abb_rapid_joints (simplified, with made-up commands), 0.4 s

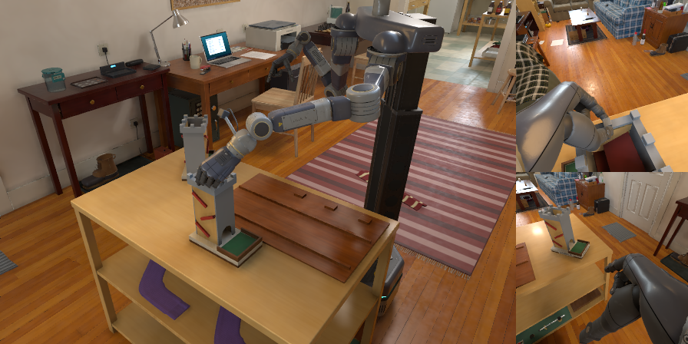R joints 98 32 -43 117 79 -106 9, 336 -335 302, 5 57 -82, 100 -10 0, 72, tips 15 -12 123, 15 106 124, 6 44 74, -10 40 66, -21 39 59. L joints 53 85 -98 47 85 -33 55, 710 473 251, 39 -36 -85, -69 -72 -1, 2, tips 17 -34 124, 17 -56 126, 7 -45 63, -10 -43 56, -22 -42 51. Torso joints 631. Base. Camera 667 1449 839, -11 -86 -50, -99 12 0
T_ROB_R: MoveAbsJ [97.9,32.3,-42.5,117.4,78.8,-106.3,9.1], v10, fine, tool0;
T_ROB_R: g_MoveTo 72.0;
T_ROB_R: Set_thumb [15.0,-12.4,122.9];
T_ROB_R: Set_index [15.0,105.6,123.7];
T_ROB_R: Set_middle [6.3,43.6,74.1];
T_ROB_R: Set_ring [-9.6,40.4,66.0];
T_ROB_R: Set_little [-21.0,39.5,59.2];
T_ROB_L: MoveAbsJ [53.2,85.0,-97.9,46.8,84.5,-33.4,55.3], v10, fine, tool0;
T_ROB_L: g_MoveTo 1.6;
T_ROB_L: Set_thumb [16.7,-33.8,124.0];
T_ROB_L: Set_index [17.3,-55.9,125.6];
T_ROB_L: Set_middle [6.6,-44.8,62.8];
T_ROB_L: Set_ring [-10.1,-43.0,56.0];
T_ROB_L: Set_little [-21.8,-41.6,51.3];
Set_torso [631.5];
Set_base [0.0,0.0,0.0];

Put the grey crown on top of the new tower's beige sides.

T_ROB_R: Set_thumb [15.2,-12.5,122.9];
T_ROB_R: Set_index [15.1,105.7,123.6];
T_ROB_R: Set_middle [6.3,43.5,73.4];
T_ROB_R: Set_ring [-9.7,40.4,65.8];
T_ROB_R: Set_little [-20.7,39.5,59.2];
T_ROB_L: MoveAbsJ [53.1,84.3,-98.0,46.7,84.3,-33.4,55.3], v20, fine, tool0;
T_ROB_L: g_MoveTo 0.0;
T_ROB_L: Set_thumb [19.0,-52.8,117.0];
T_ROB_L: Set_index [19.3,-38.4,118.0];
T_ROB_L: Set_middle [6.6,-44.9,63.0];
T_ROB_L: Set_ring [-10.4,-42.4,56.1];
T_ROB_L: Set_little [-21.2,-40.9,51.5];
Set_base [-0.1,0.1,0.0];
